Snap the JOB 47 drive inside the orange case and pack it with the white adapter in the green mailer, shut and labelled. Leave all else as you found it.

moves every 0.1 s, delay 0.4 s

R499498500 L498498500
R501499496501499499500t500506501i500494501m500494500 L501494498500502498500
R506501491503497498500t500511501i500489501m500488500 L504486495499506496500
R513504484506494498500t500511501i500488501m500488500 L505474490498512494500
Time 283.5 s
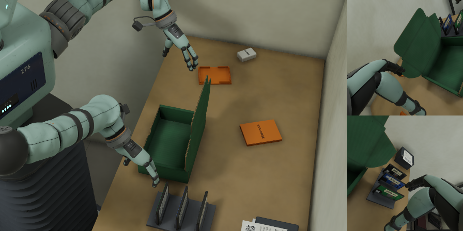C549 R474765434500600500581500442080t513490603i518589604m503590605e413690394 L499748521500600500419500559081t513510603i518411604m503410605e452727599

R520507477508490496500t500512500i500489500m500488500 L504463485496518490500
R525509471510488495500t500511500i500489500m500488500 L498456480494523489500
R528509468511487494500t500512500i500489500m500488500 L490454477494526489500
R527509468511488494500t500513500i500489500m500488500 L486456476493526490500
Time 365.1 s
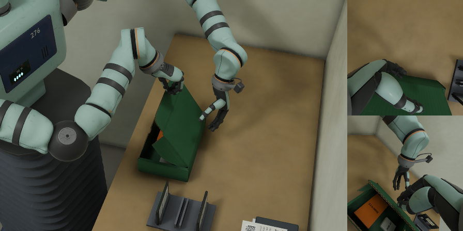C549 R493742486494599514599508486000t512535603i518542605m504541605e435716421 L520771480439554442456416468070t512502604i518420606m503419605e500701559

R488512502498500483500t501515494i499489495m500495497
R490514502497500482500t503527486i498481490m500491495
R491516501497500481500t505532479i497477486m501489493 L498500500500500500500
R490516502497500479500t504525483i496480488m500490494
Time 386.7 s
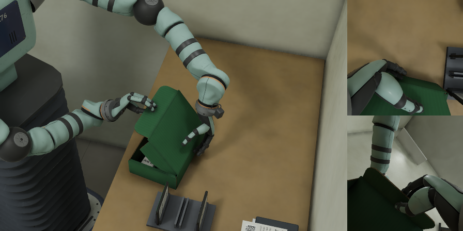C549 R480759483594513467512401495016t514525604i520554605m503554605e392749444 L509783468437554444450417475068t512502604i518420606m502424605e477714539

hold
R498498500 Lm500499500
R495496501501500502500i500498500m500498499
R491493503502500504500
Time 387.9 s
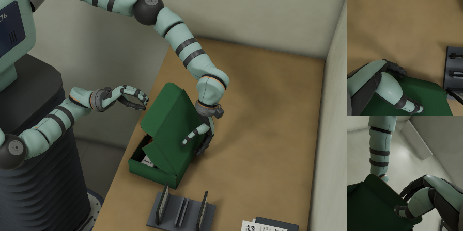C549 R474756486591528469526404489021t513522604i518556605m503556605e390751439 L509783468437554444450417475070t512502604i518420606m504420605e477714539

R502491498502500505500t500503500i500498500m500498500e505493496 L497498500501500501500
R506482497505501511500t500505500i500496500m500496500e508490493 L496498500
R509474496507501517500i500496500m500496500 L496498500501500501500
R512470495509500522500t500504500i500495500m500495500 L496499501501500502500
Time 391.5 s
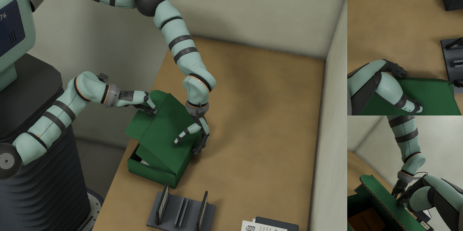C549 R480763485554584503583447484000t510540602i517539604m503541604e390747429 L505784469440567456430430487070t512502604i518420606m503419605e478711546

R509487494m500499500e509489495 L503497497501492511500
R509486493 L504497498501491513500
R509485494500500499500i500499500 L503497498501492510500
R509483495t500499500 L502497498501493507500
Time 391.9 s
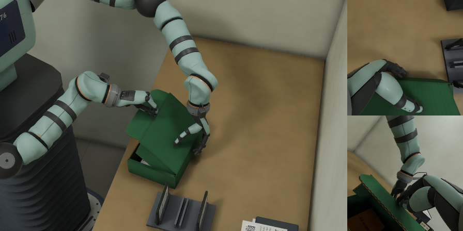C549 R482761484554584503583448483000t511538603i519541605m503542605e391745429 L506784469439564454434426484070t512502604i518420606m503420605e478712544

R507478496499501497500
R504475497498502495500m500500499
R496476501496504490500t500496500i500503501m500504500e502499503
R487479505494507484500t500488501i500511501m499510500e496508507
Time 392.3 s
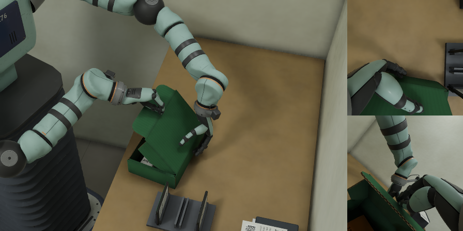C549 R487755481554584503583447484000t511538603i520541605m503542606e395741428 L508783467435555447450417476070t512502604i518420606m503420605e477714538

R479485509493509480500t500484501i501516502m499514501e491516512
R474492511492510478500i500516501m500512500e488520516
R474503511491510477500t501492501i499509500e487521517
R477514509491510477500i499503499e487519517
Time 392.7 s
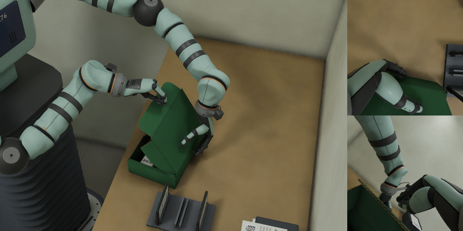C549 R487746481563577496576437482000t511536602i520542606m503543605e396740428 L508783467435554447450417476070t512502604i518420606m503420605e477714538

R482515507493508481500i499500499m501501500
R488511504495505488500t501500500
R493505502497503494500t501501500i499499499
hold
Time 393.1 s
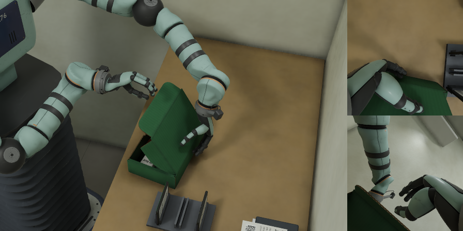C549 R476746485585547475544412483023t512521604i519558606m503557605e389750436 L508783468435555447450417476070t512502604i518420606m503420605e477714538

hold
hold
R503502498500499499500 L497498501
R508506495499499497500e507493498 L496498503500500499500
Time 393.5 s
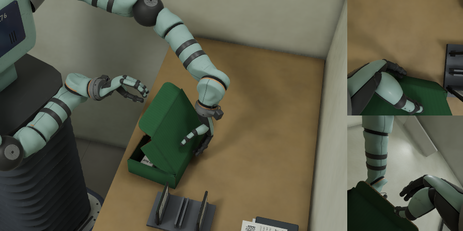C549 R474748486588535468532406486023t512521604i518557606m503557605e387753440 L508783467435555447450417476070t512502604i518420606m503420605e477714538

R511507494498500496500e512488498 L496498502
R512507494498500496500e513488500
R511506495499500497500e510490501
R508503495499500497500e508492501
R504501497
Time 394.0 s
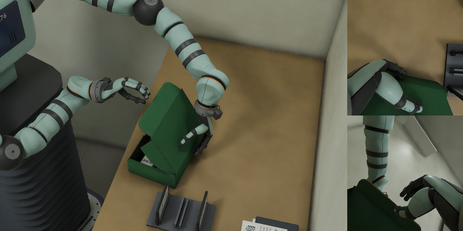C549 R476750485589532468530405487022t513522604i518556605m503557605e390750439 L507783468436555447450417476070t512502604i518420606m503419605e477713540

R500499499
hold
Rt500502500i500498500m500497500
Rt500504500i500496500m500495500
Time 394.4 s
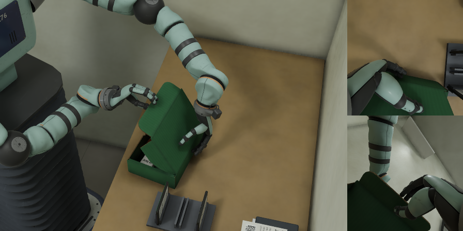C549 R481753483591527467525404489022t513522604i518556605m503557605e393747440 L507783468436555447450417476070t512502604i518420606m503420605e477713540

Ri500496500m500495500
Rt500504500i500496500m500494500
Rt500503500i500495500m500494500
Rt500503500m500494500
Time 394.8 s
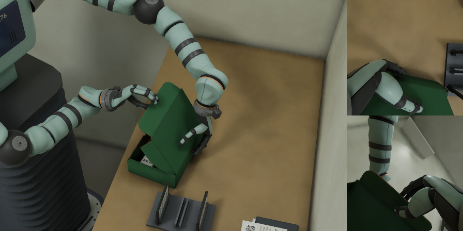C549 R482753483591527468525404489020t513522604i518556605m503556605e393747440 L507783468436555447449417476070t512502604i518420606m503419605e477713540

Rt500503500i500495500m500494499
Rt500504500i500495500m500494499
Rt500504500i500495500m500500499 Lm500499500
Rt500504500i500495500
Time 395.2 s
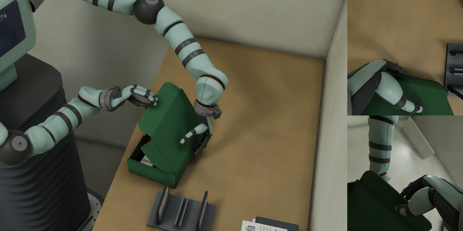C549 R482753483591527468525404489010t513527604i518550605m503549606e393747440 L507783468436555447449417476070t512502604i518420606m503419605e477713540

Rt500504500i500496500
Rt500504500i500499499
Rt500504499i499495498m500499500
R499499499t501512495i498489495m500495498
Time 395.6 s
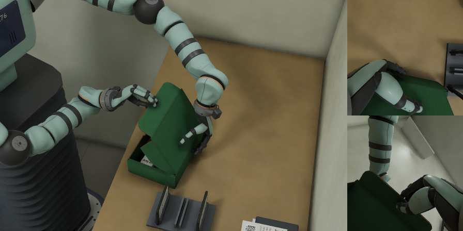C549 R481753483591527468525404489002t513531604i518545606m503546605e393747440 L507783468436555447449417476070t512502604i518420606m503419605e477713540

Rt502521490i498484492m500493497 L499498500
Rt503524488i499485492m501493496 Lm500501500
Rt503525488i499484492m501494497 L498498500
R498501500499500498500t503523489i498483492
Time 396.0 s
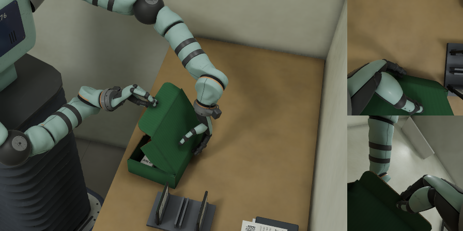C549 R481753483591527468525404489001t513532605i518543606m503546605e393747440 L507783468436555447449417476071t512502604i518420606m503419605e477713540

R497504500498500495500 L497498501
R497506500498500494500i498482491m500493497 L497498501500501499500
R498506500498500495500 L497498501
R498510501497500495500 L496499500499502499500
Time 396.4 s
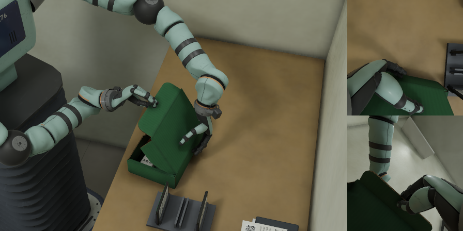C549 R482753483591527468525404489000t513534604i517543606m504544604e393747440 L507783468436555447450417476070t512502604i518420606m503419605e477713540

R497514501497500494500 L496499500499502498500
R497515501498500496500 L497499500500502498500
R498515500499500498500 L497499501500502498500m498502500
R499514499501500501500 L497499501500502498500
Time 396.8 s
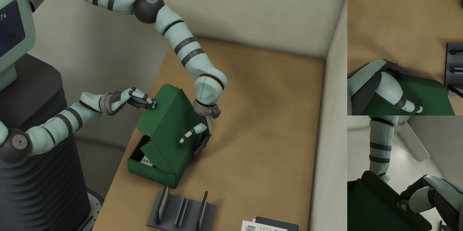C549 R481755483592519467517402492000t513534604i518543606m504544604e393748442 L507783469436556447448418476071t512502604i518420606m504419605e477713540

R501513499502500504500 L498500500500502498500
R502509498
Lm497504501
Lm496505501
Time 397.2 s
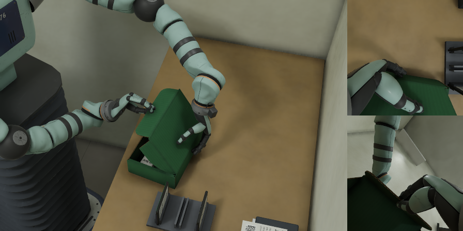C549 R479761484593511466510401496000t513533604i518543606m504545604e391751448 L506783469436557449445419479071t512502604i518420606m505418605e477713542

Lm496505501
R504504497 Lm496505501
L497500501m495506500
hold
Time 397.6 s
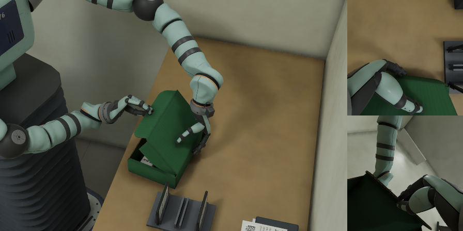C549 R478763484593513466511401495000t513532604i518544606m504546604e390752449 L506783469437559450442421481071t512502604i518420606m505417605e477713542

Rt502516494i499488495m500494498 Lm495507500
R503505498502500504500t500504499i500497499m500499500 L496500501501501501500
R502507498502500505500t500499500i500501500m500501500 L495500502501501500500m494508500
R501507499503499506500t500500499i499502500m500501500 L495500502501501500500
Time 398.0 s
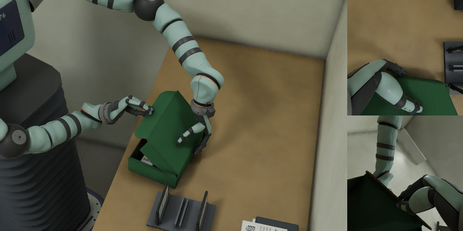C549 R479764484593513466512401495000t513532604i518544606m504546604e390752449 L506783469437559450442421481072t512502604i518420606m505417605e478713542

R500505499503499507500t500503499i499499500m500499500 L495500502501501500500m494508500
R499504499503498508500t500503499i499499499m500498499
R498505499504496508500t500500499i499502499m500501499 L495499501500500499500m497507501
R497505499504495508500t500496499i500512499m500506499 L495499501500501499500
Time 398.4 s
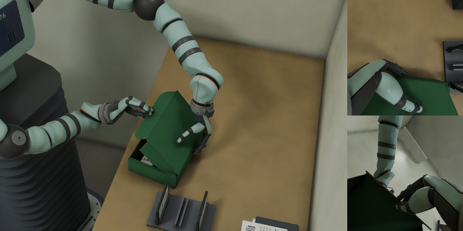C549 R478766484593517466515401493007t513528605i519546606m505549605e389752448 L506783469437560451440422482071t512502604i518420606m504418605e478712543

R497505499504495509500t500496498i499513497m499507499e502496486 L495499501501501499500
R497506499504495510500t500496499i499511496m499506500e502495485 L495499500501502498500
R496506500505495511500t500499500i500502498m498504500e500497486 L495499500500502497500m499506500
R496507500505496512500i500497501m499500501e500497487 L494500500500503496500
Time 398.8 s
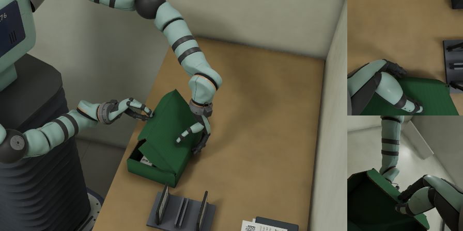C549 R478768484592526470525404490012t513526605i518548607m505552605e389753444 L506783469437561452438423483070t512502604i518420606m501419605e478712544

R497508499505496512500m499498501 L494500500501503495500
R497508499505495512500m499497501 L495500500501502495500m500505500
R497508499504495512500i500498500m500497501 L495500500501502495500
R498507498504495510500m500498501 L495500500501502495500t500499500m500504499
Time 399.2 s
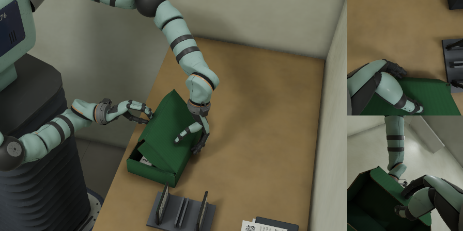C549 R476771485589541479539409487026t512522604i517560604m504562604e388751438 L505783469439564454434426485070t512502604i518420606m501420606e478711546

R499506498504496509500t500503500i500496500m500499501 L495500500500502495500m501504499
R501503498503496507500i500497500m500497501 L495500500500502496500
R502501498502495505500t500504500i500495500m500497501 L496500500501501497500m501503500
R503500497502495504500t500504500i500496500m500497501 L497500499501501497500m500502500
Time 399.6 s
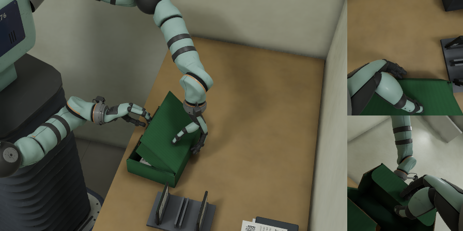C549 R474776485580559489557419484021t512523604i517556605m503558604e388750431 L504784470443570457427433487070t513503604i518420606m502421606e479710548

R504500497501496504500t500504500i500495500m500497501 L497500499501501497500
R505498498t500504500i500495500m500498501 L497501499501501497500m500502500
R506497498t500504500i500495500m500498502 L496501500501500497500t498500501
Rt500504500i500494500m500499502 L496501500t497500501m500501501
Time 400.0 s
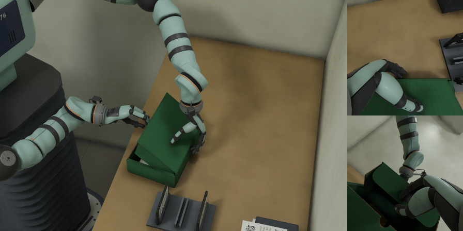C549 R474777485575566497565425486013t513526604i517552605m503551604e389747427 L503784470446574459423438489069t514502604i518420606m503421605e479709548

Rt500504500i500495500m500500503
Rt500504500m500500502 Lt496499500
Rt500504500 Lt497499500i500501500
Rt500506498i500494498m500501501 Lt498490501i500507501m500504500
